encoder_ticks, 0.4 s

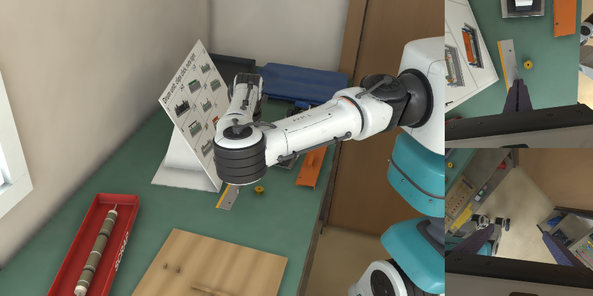R joints -2 114 35 121 -52 103 -136, 290 -331 321, 0 0 -100, 0 -100 0, 128. L joints 101 107 -108 131 82 -86 -10, 261 435 66, 0 1 -100, -58 -81 -1, 2. Torso joints 362. Base. Camera -620 752 782, 80 -24 -55, -28 -96 1
2029,3340,2449,3430,1460,3218,500,128,3198,3262,815,3541,2983,1064,1929,2,362,0,0,2048

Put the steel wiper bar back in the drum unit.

2030,3339,2449,3431,1459,3218,500,128,3216,3074,864,3528,3063,1034,2081,0,363,0,0,2048
